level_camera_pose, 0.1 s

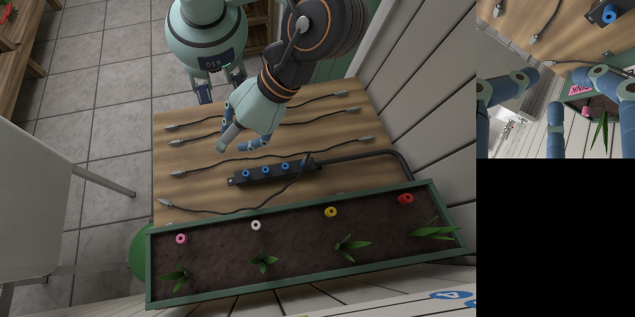R -47 393 209, -52 85 -11, 32 7 -94, 36, tips 0 -26 147, 23 13 146, -22 13 147. Base. Camera 1353, -7 92 40, 100 8 0
R488598302448585489532507406036t500500500i500500500m500500500 B500500500

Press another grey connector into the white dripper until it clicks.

R479601298444582495550529419036i501500500m499500500
